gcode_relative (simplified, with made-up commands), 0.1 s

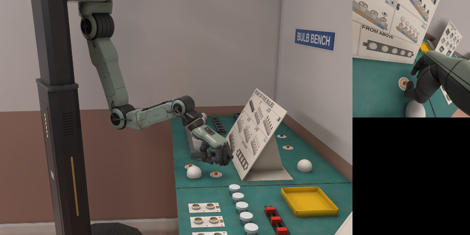R 318 -542 40, 2 -5 -100, 41 -91 5, 12, tips 22 34 129, 24 77 130, 8 53 89, -13 49 80. Base. Camera -460 -1529 593, 50 82 -28, 85 -52 -2

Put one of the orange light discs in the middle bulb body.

G91 G1 X0.0 Y0.0 Z0.0 A0.0 B0.0 C0.0 S8.3
M100 (thumb) -0.4 1.1 -0.8
